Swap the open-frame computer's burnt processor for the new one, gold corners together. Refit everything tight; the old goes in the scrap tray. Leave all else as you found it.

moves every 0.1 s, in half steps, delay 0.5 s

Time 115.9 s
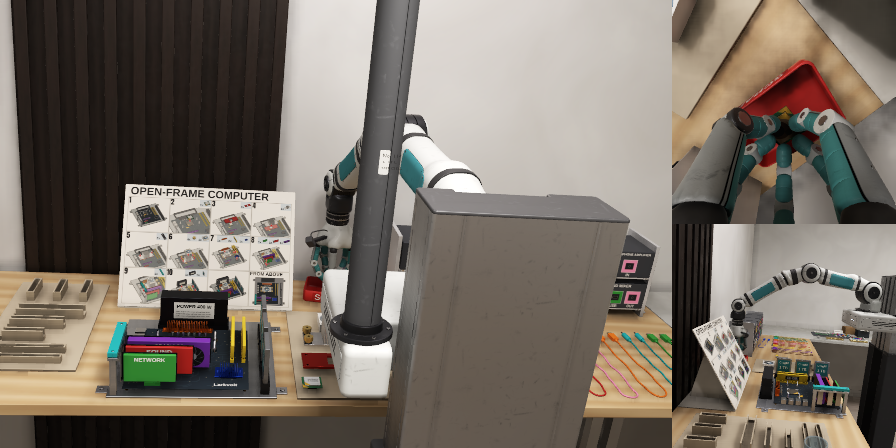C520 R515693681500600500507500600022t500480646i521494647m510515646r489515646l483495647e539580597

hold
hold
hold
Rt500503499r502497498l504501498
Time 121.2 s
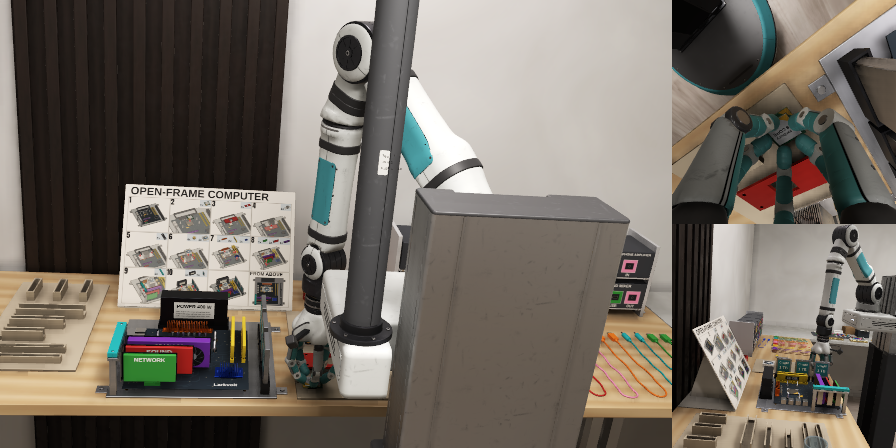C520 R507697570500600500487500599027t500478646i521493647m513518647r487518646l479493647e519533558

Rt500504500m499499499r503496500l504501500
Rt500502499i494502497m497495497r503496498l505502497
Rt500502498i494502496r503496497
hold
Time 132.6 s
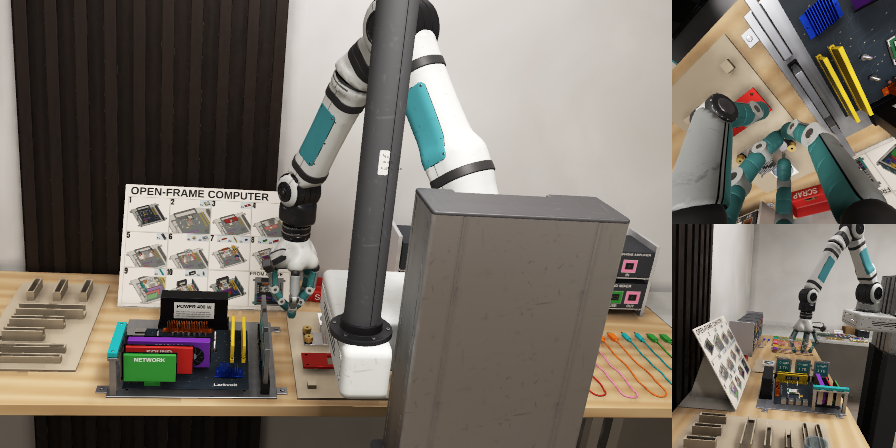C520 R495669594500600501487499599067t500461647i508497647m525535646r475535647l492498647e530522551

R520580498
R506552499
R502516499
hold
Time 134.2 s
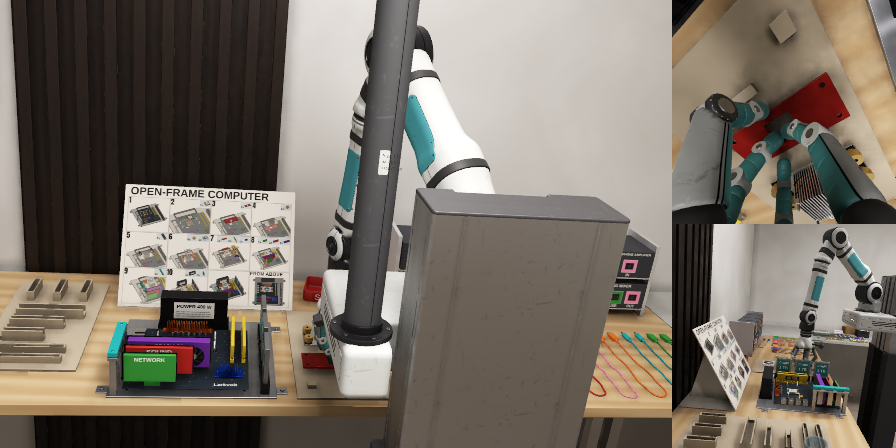C520 R519696592500600500486500599067t500461647i508497647m525535646r475535647l492498647e531535569

hold
Rt500511500m496494501r505494500
Rt500508498m496495499r504495499
Rt500508497m495492498r506492497
Rt500510496m495490497r506490497
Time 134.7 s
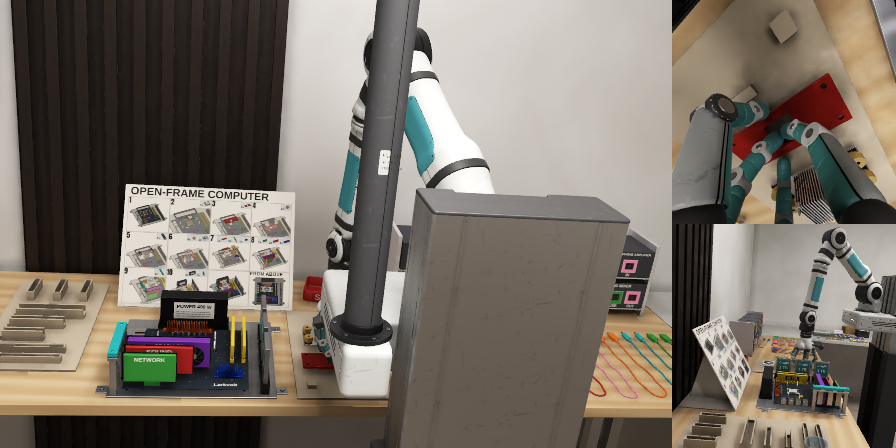C520 R519696592500600500486500599067t500461647i508497647m525535646r475535647l492498647e531535570

Rt500512495m495489496r505489496
Rt500513494m497488496r503488496
Rt500515492m498487496r501486496
Rt500517491m500486496r500485496
hold
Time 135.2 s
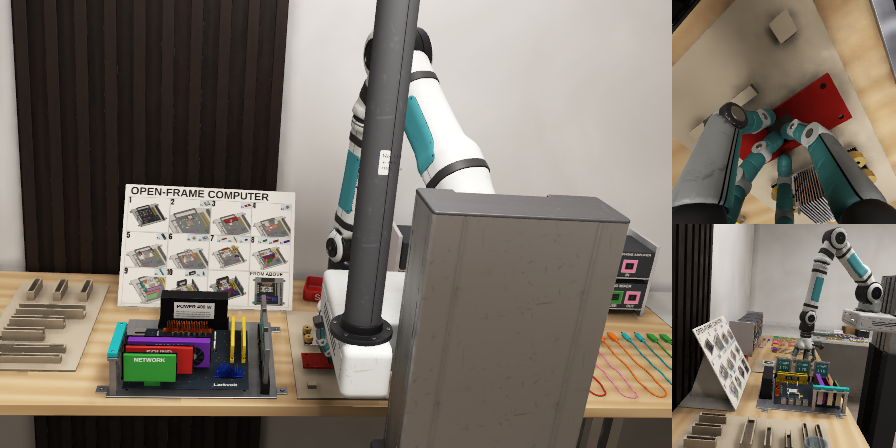C520 R519696592500600500486500599052t500471648i508497647m520531648r480531648l492498647e531535569

R502500499
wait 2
R502494499
R502488499
R502482499
R503476501
R503468501500502500500
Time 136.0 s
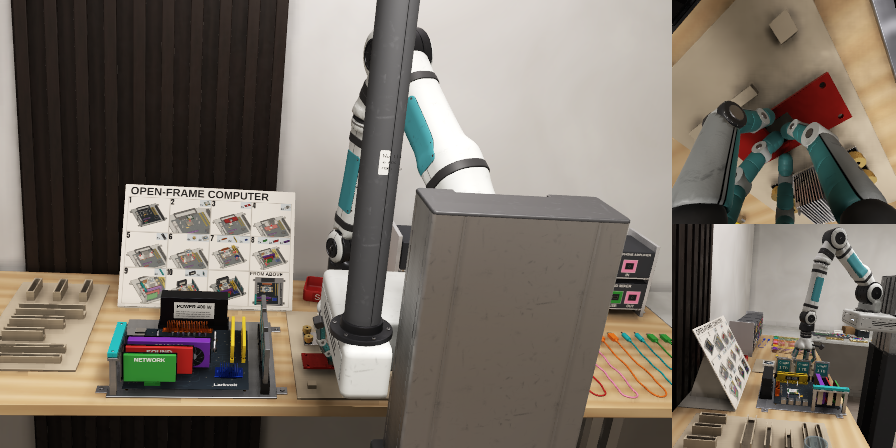C520 R519696592500600500486500599051t500470647i508497647m520530647r481530647l492498647e531535570

R502464499
R501476497
R502492499
hold
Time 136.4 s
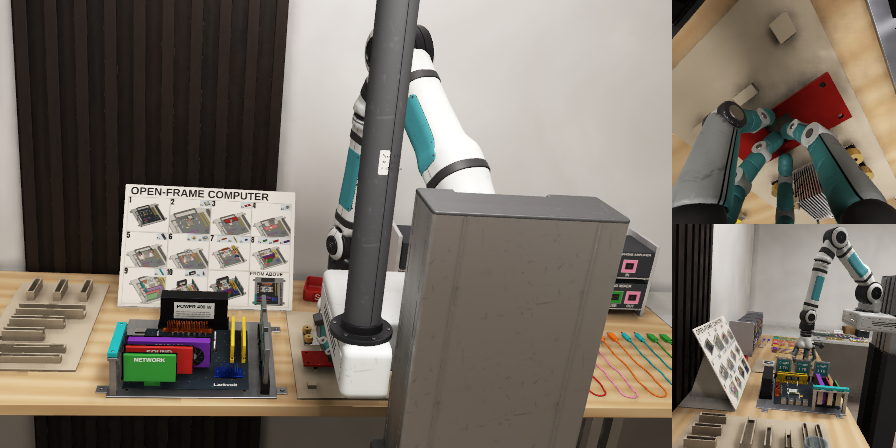C520 R519694592500600500486500599051t500470647i508497647m520530647r481530647l492498647e533532567

hold
R503454498
R499414498
R480402498
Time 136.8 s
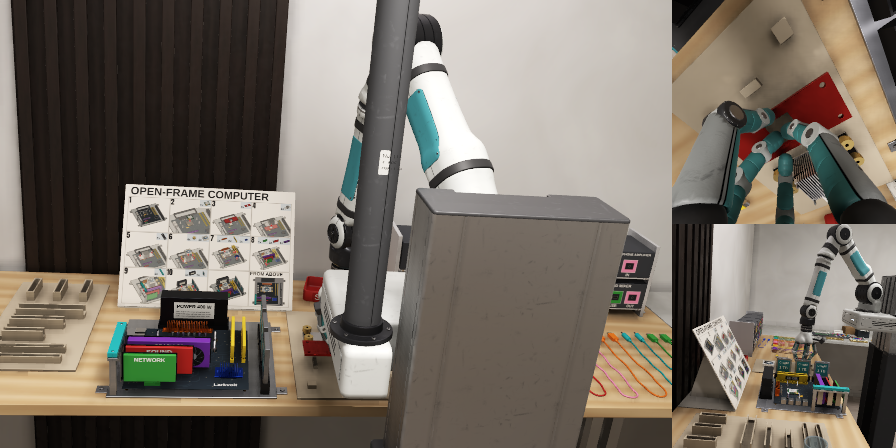C520 R519688592500600500487500599051t500470647i508497647m520530647r481530647l492498647e534529564

R458418499
R430448504
R412476505
R403492504
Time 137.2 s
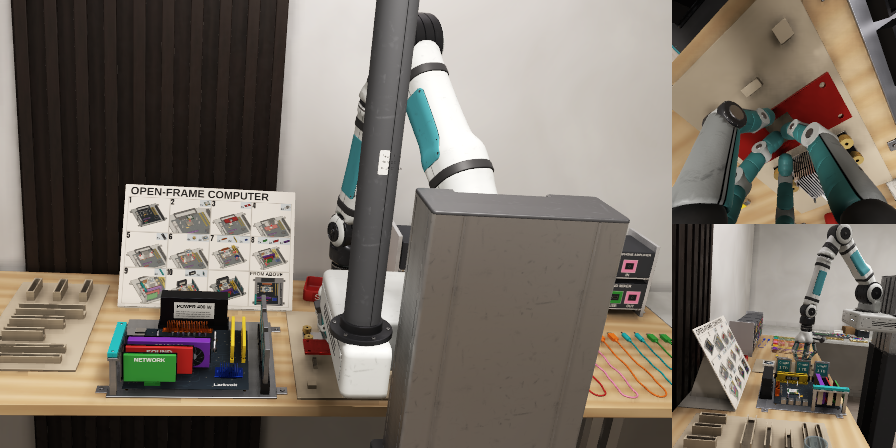C520 R519685592501600500487500599051t500470647i508497647m520530647r481530647l492497647e536526562

R401498505
R403498504
R403498504
R403496504
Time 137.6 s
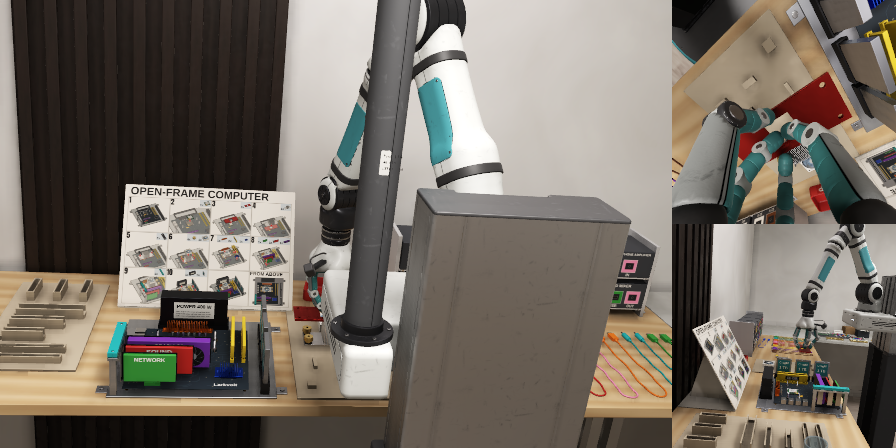C520 R510668592500600501487499599051t500470647i508497647m520530647r481530647l492498647e539518549

R403496504
R403498504
R403498504
R403498504
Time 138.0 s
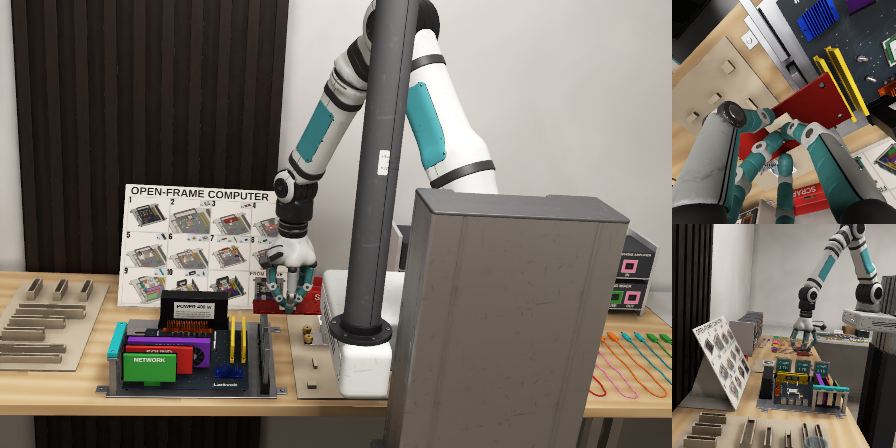C520 R485668594501600500487500599051t500470647i508497647m520530647r481530647l492497647e526524550

R404500503
R410514502
R422530502
R450550502
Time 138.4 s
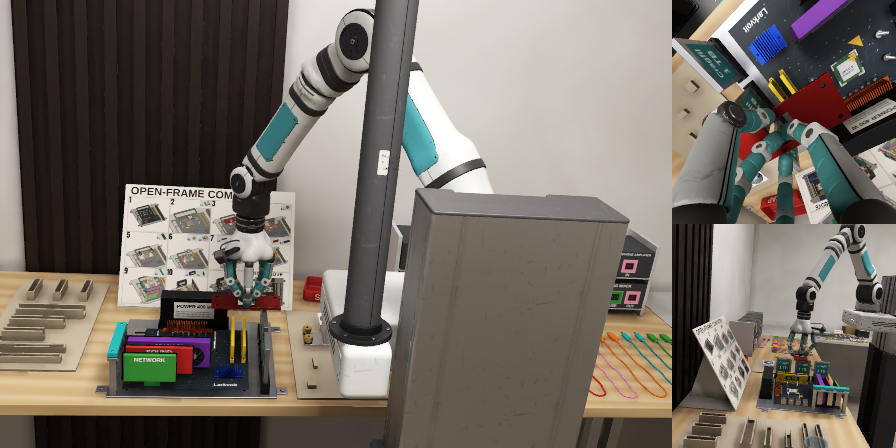C520 R463668596501600500487500599051t500470647i508497647m520530647r481530647l492497647e515531551

R477564500
R495572499
R500566500
R502540499
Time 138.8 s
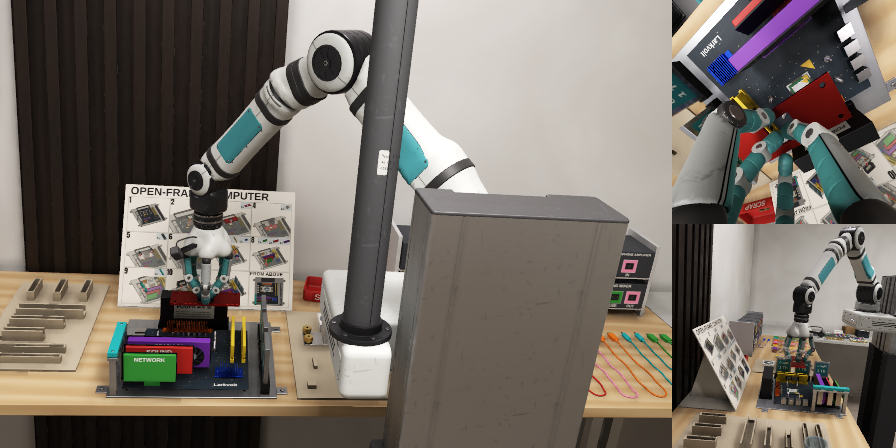C520 R443670597501600500487500599051t500470647i508497647m520530647r481530647l492498647e505542553

hold
hold
R503496498
hold
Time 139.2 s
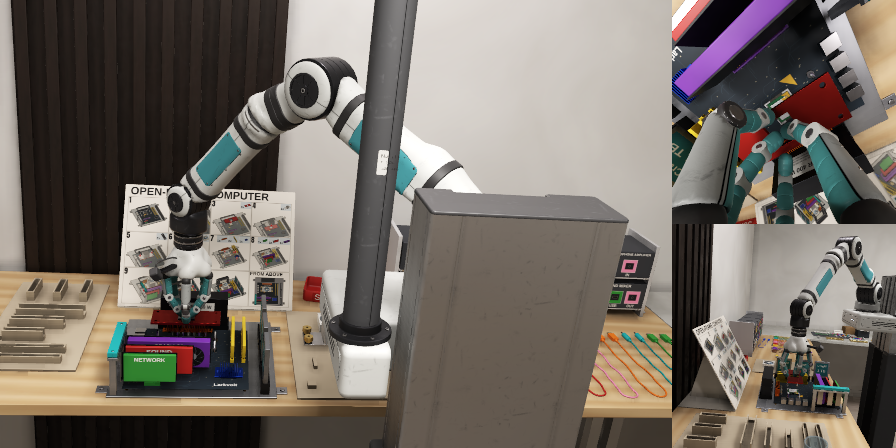C520 R437685597501600500487500599051t500470647i508497647m520530647r481530647l492498647e499553556

R503502501
R503508501501498502500
R502510499
R503508498
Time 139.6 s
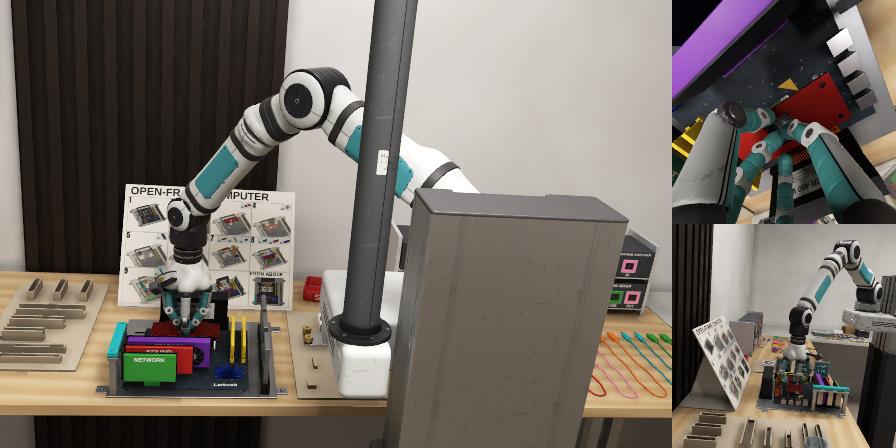C520 R437688597500600500487500599051t500470647i508497647m520530647r481530647l492498647e498554556

R502504499
R502504499
R502504499
R502506499
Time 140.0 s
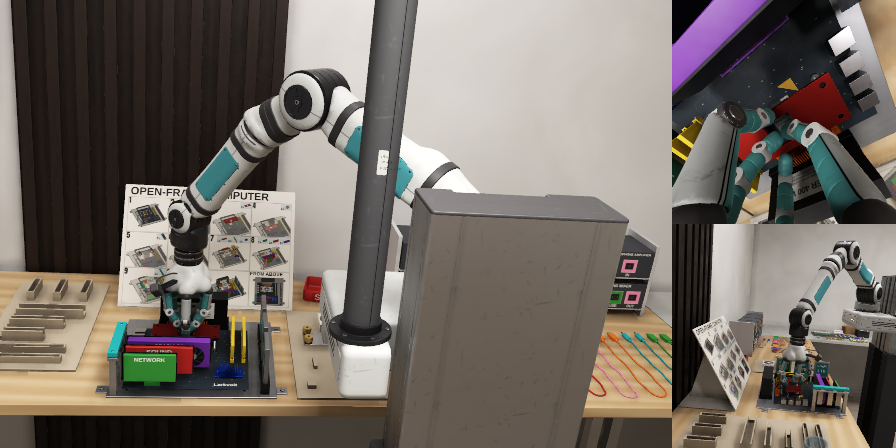C520 R437690597500600501486499599051t500470647i508497647m520530647r481530647l492498647e498555557

R502506499
R502508499
R502508499
R502506499
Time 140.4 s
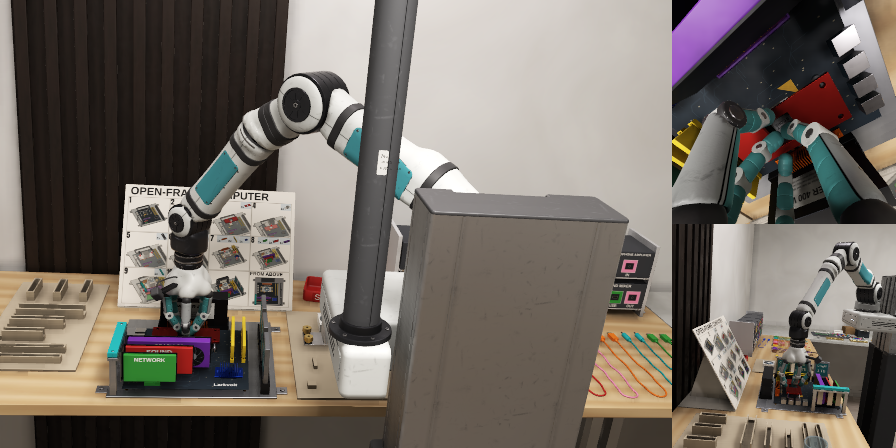C520 R437692597500600501486499599051t500470647i508497647m520530647r481530647l492498647e497556557

R502506499
R503506498
hold
hold
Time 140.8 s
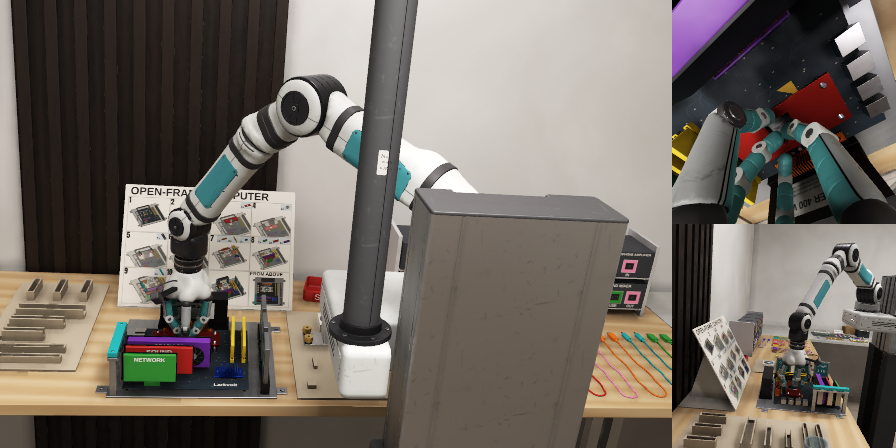C520 R437694598500600501486499599051t500470647i508497647m520530647r481530647l492498647e497557557

R502500499
hold
Rt500490499m504506500r496506500
Rt500493498
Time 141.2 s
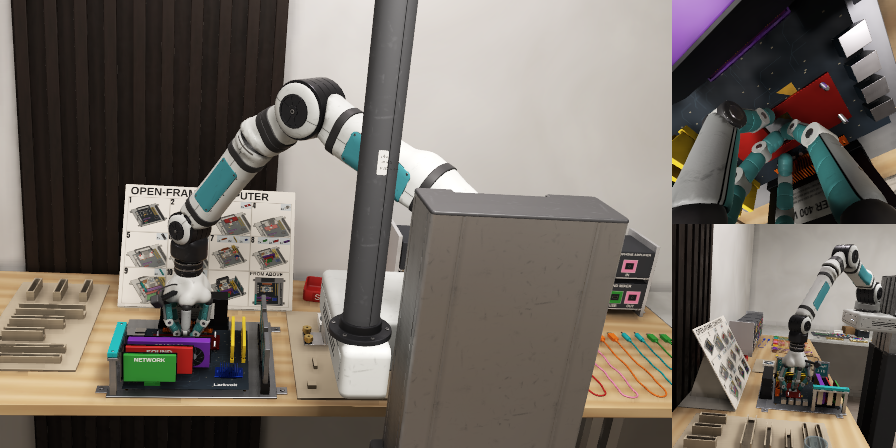C520 R437695598500600501486499599051t500470647i508497647m520530647r481529647l492498647e496559558

Rt500493497m504505499r497505499
Rt500490499m503505500r497505500
Rt500495501m502501500r498502500
Rt500499502r498500500
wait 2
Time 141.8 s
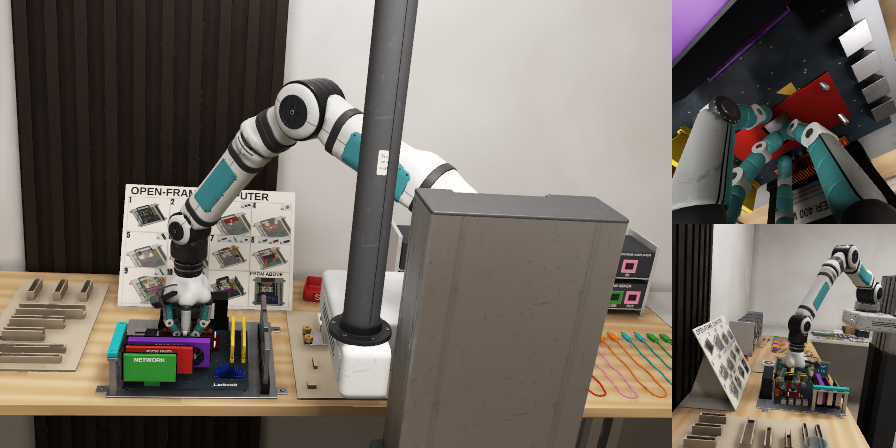C520 R437696598500600501486499599062t500464645i508497647m523534647r478534647l492498647e496559558

hold
Rt500501500
hold
hold
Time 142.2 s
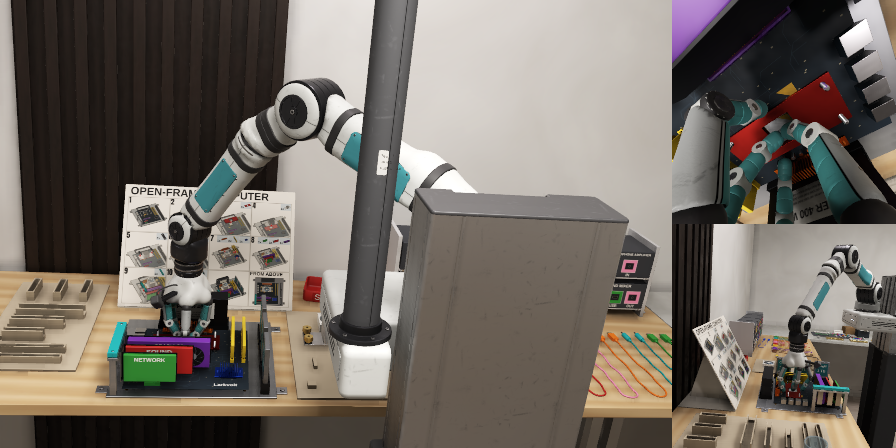C520 R437696598500600501486499599068t500460646i508497647m525535647r475535647l492498647e496559558

R502454496t500503500i525492500m496494500r504494500l475492500
R503410498t500499501i530491500m498497500r502497500l470490500
R504390500t500495501i530491500m501500500r499501500l470490500
R514398501t500491500i521493500m504505500r495506500l479493500
R539416512t500490500i514495500m506507500r494508500l485495500
R568440521
R589468525
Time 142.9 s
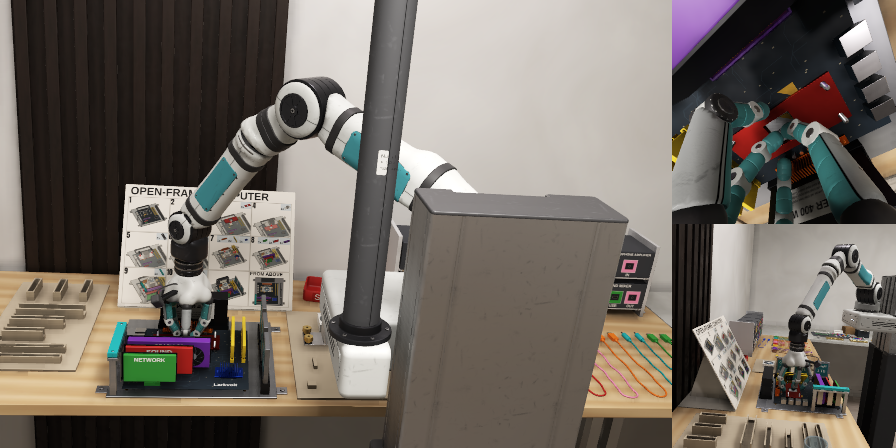C520 R437689597500600501486499599062t500463646i517494647m524533647r477532647l483495647e499552556

R599488526
R602498528
R602498528499500498500
R601498526
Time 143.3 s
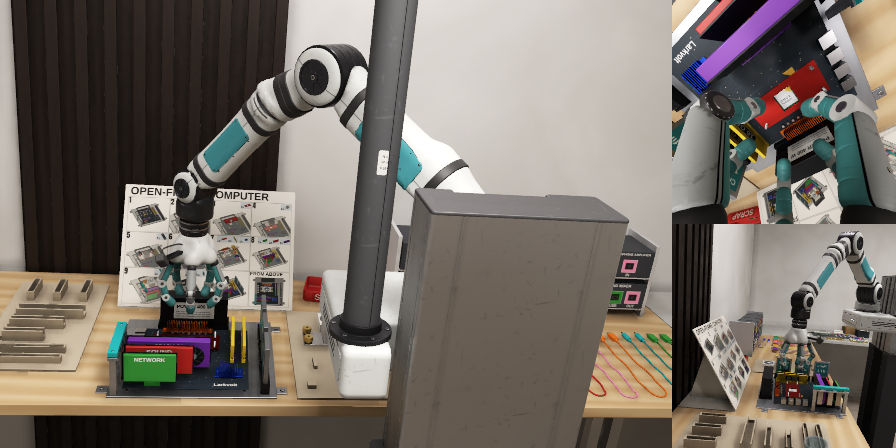C520 R443670599499600501486499599077t500453647i543486647m527537647r473537647l456486647e508539554

R600498527
R600498527
R600498527
R601498526
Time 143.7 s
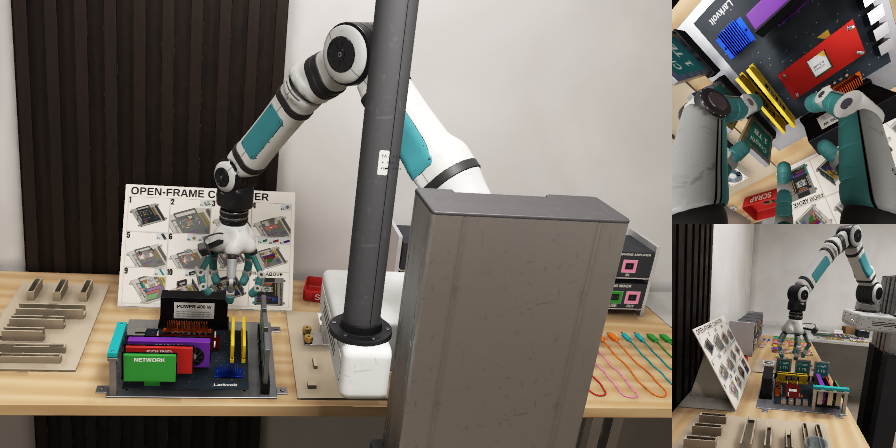C520 R464668605499600500486500599082t500451647i546485647m529539647r471540647l453485647e519532556

R602498528
R602498528
R597504527
R580530522
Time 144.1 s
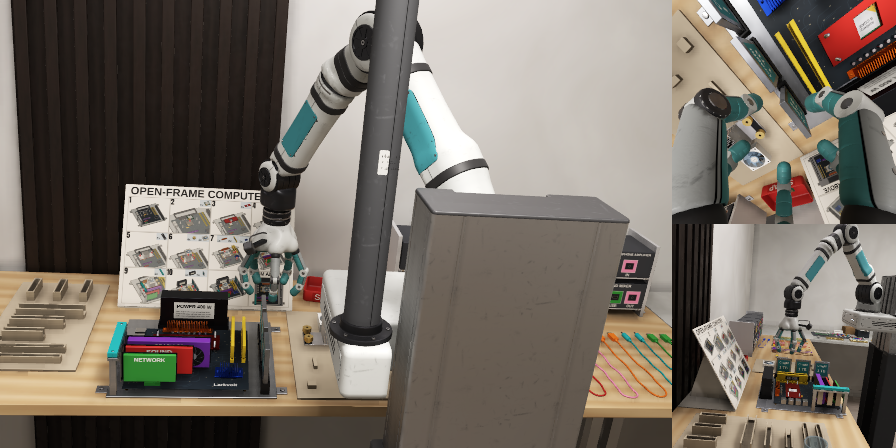C520 R486667611500600500486500599082t500451647i546485647m529539647r471540647l453485647e529527559

R557552515
R530540508
R510512501
R502498496
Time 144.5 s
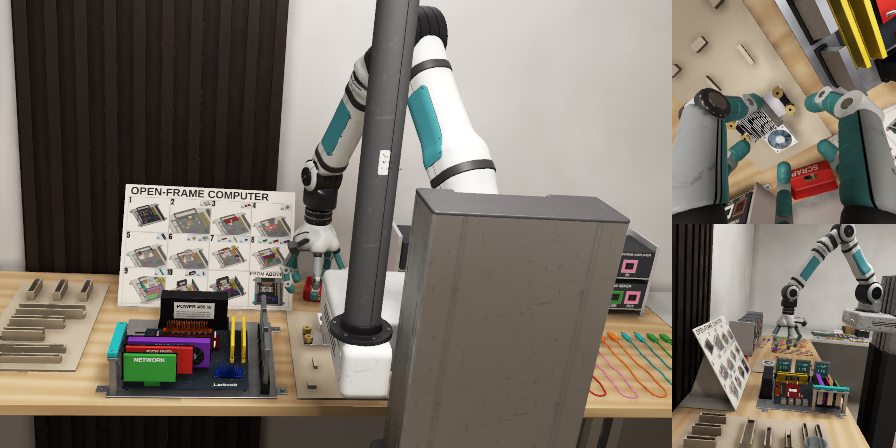C520 R508668617500600500486500599082t500451647i546485647m529539647r471540647l453485647e539525562

hold
R502504499
R502530499
R502554499
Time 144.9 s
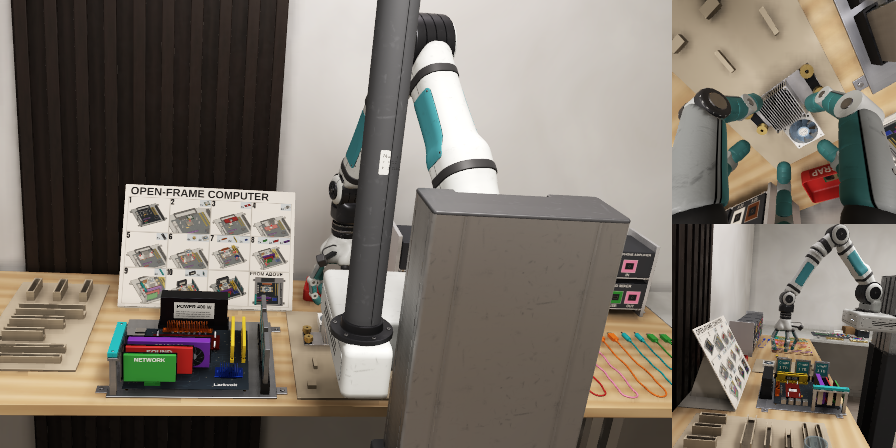C520 R518676620500600500486500599082t500451647i546485647m529539647r471540647l453485647e541529567

R502558499
R501546497
R502532496
R502524496501502502500
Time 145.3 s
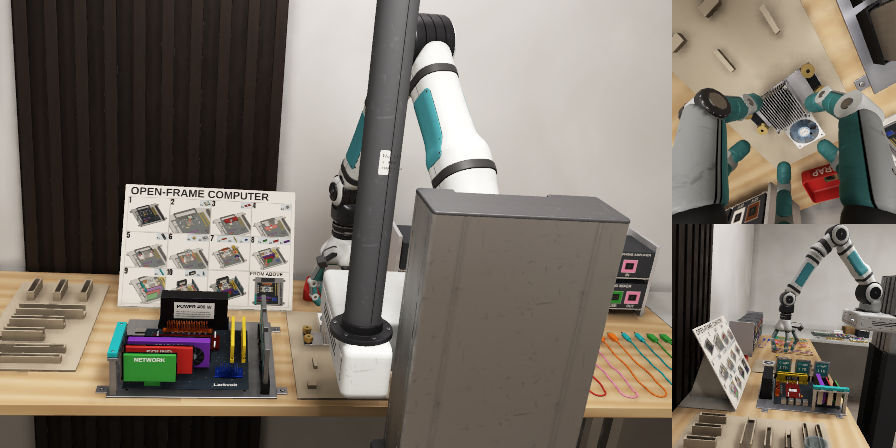C520 R518677620500600500486500599082t500451647i546485647m529539647r471540647l453485647e540530569

R502512499
hold
R502498499
hold
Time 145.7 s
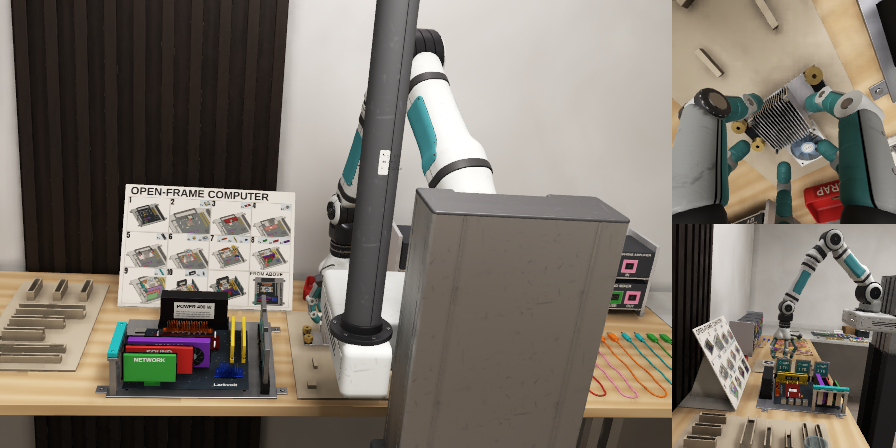C520 R518688620500600500486500599082t500451647i546485647m529539647r471540647l453485647e537537575

Rt500502500i498501500m498498500r501498500l502501500
Rt500506500i494502500m496495500r503496500l505502500
hold
Rt500506500i494502500m496495500r503496500l506502500
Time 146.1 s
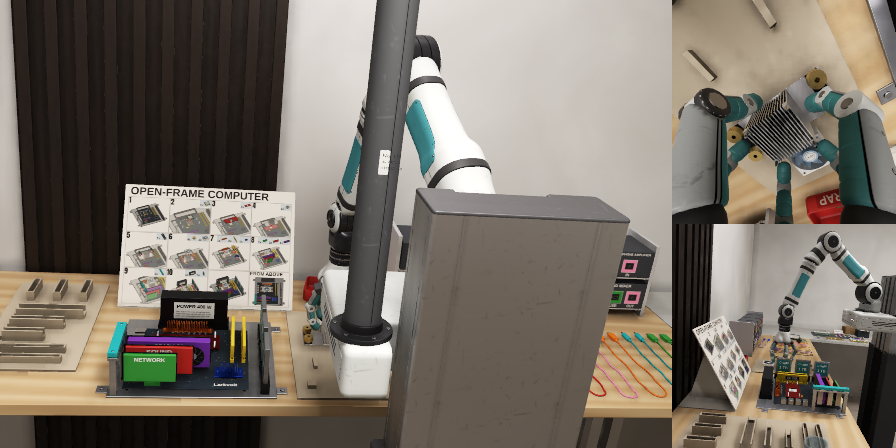C520 R518691620500600500487500599082t500451647i546485647m529539647r471540647l453485647e537538576

Rt500506500i494502500m496495500r503495500l506502500
Rt500506500i494502500m496495500r503495500l506502500
Rt500506500i494502500m496495500r503496500l506502500
Rt500501500i494502500m496495500r504496500l506502500
Rt500500499i494502499m499499499r504496499l506502499
Ri499500499r504495499l503501499
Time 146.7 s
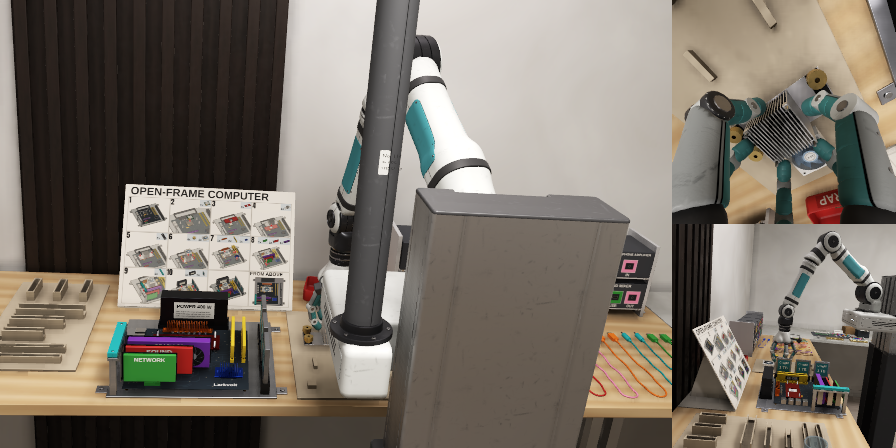C520 R518691620500600500487500599071t500457647i541487647m525535647r474536647l458486647e537538576

Rt500507498i493502498m496494498l506502498
Rt500515496i483506493m490484494r508488495l516505494
Rt500521492i473509487m484477488r513480489l525508488
Rt500523491i471509485m484475486r514477487l528508486
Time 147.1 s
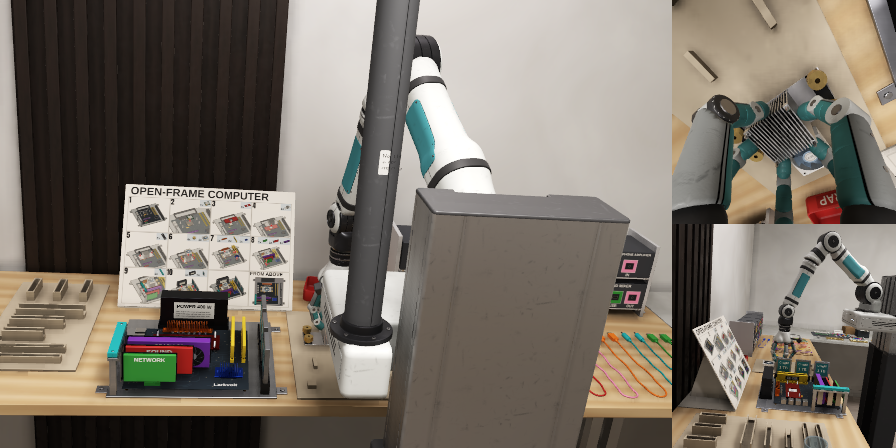C520 R518691620500600500487500599060t500461648i534489648m521530648r478531647l465489647e537538576

Rt500522491i472508486m487475487r512478489
Rm490476488r509479490
Rm491476488
Rm492475488r508478490
hold
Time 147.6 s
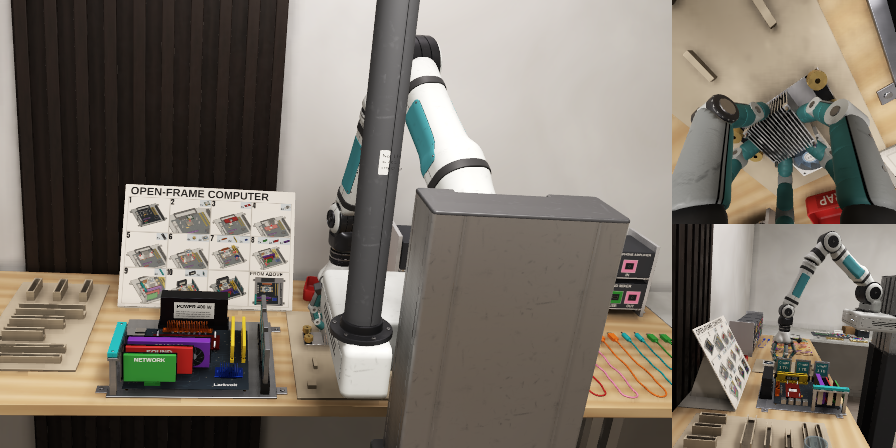C520 R518691620500600500487500599053t500462647i533490646m517528646r483528645l466490646e537538576

hold
R502494499500498500500i472507486m493474488r507478490l528508486
R502490499
R501486497m494474488r506477490
R502484496498500501500
R503480498i471508486m495474489r505477491
R502472499
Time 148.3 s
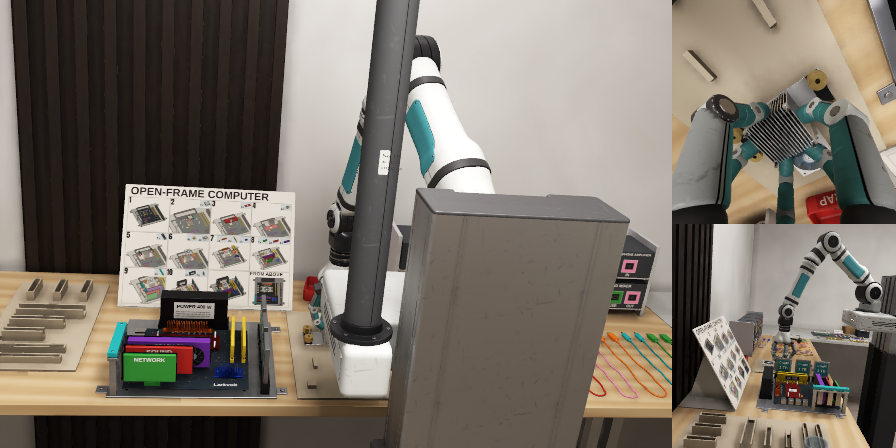C520 R518691620500600500486500599052t500462647i532490646m516528646r483528645l467490646e537538576

R502470499r504477491
R502472499
R502482499i471508485m496474489r503477491
hold
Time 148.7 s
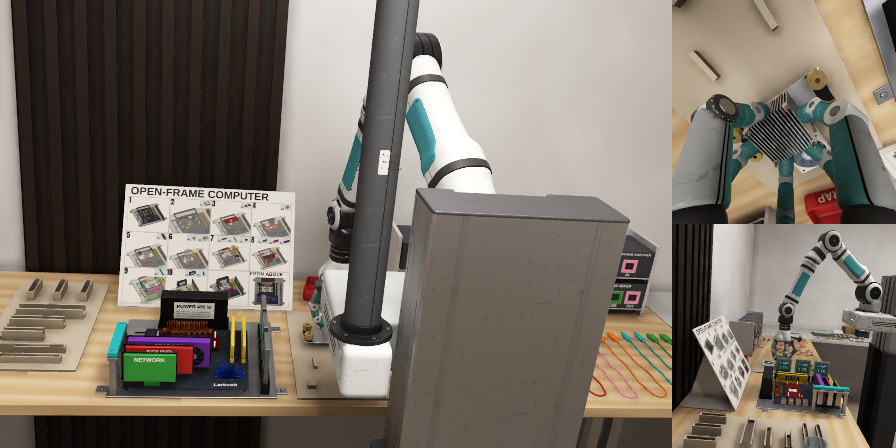C520 R518689620499600499486501599052t500462647i532490646m516527646r483528645l467490646e537537575

Rm497474489r502477491
hold
R503488498m498474489
R503450498
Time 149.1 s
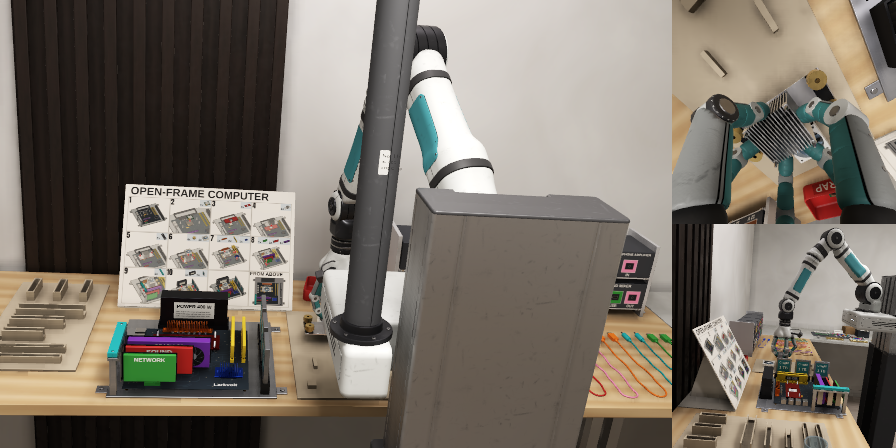C520 R518684620499600499486501599052t500462647i532490646m516527646r483527645l467489646e539534572

R499408498i471509485m499474490r501477492l529508486
R484392493
R464404486
R435436480m500473489r500477491
R411468475
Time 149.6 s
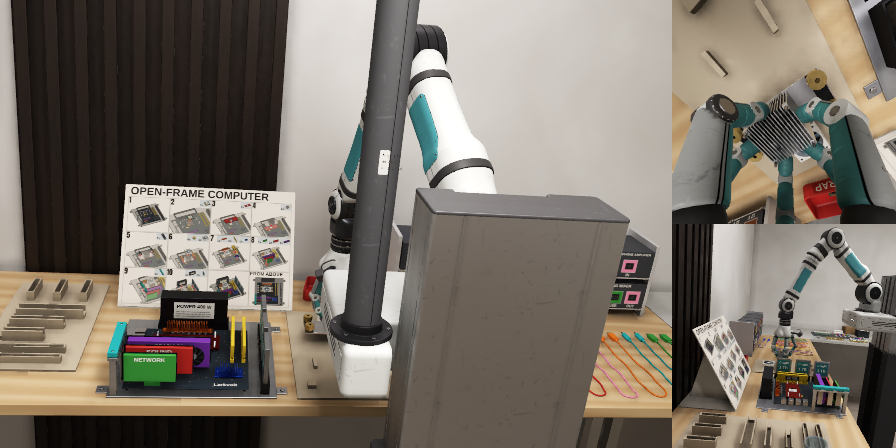C520 R518682619500600499486501599052t500462647i532489646m517527646r483527645l467489646e540531569

R399488471
R397496470m500474490r499477491l529509485
R398498469
R398496469
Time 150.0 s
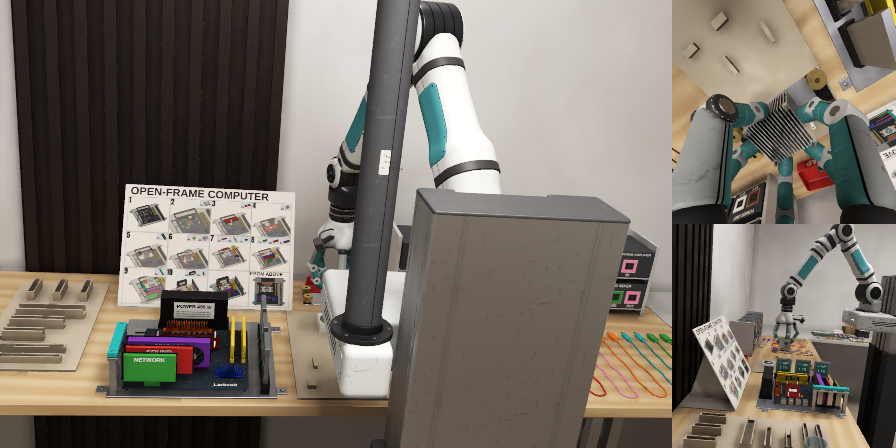C520 R512662618499600500486500599052t500462647i533489646m517527646r483527646l467489646e541522558

R398494469500502500500
R398496469
R398496469
R398496469
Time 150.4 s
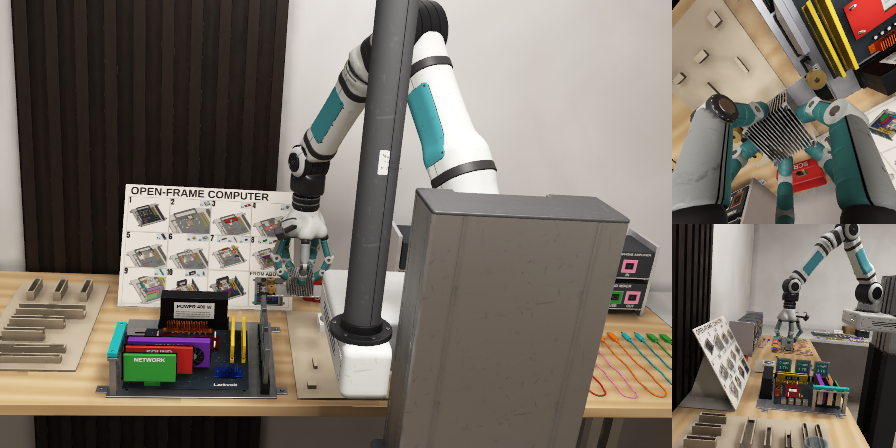C520 R490660612500600499486501599052t500461647i533489646m517527646r483527645l467489646e531524555

R398496469
R401502470
R415520473i471508485r498477492l529508485
R434540478
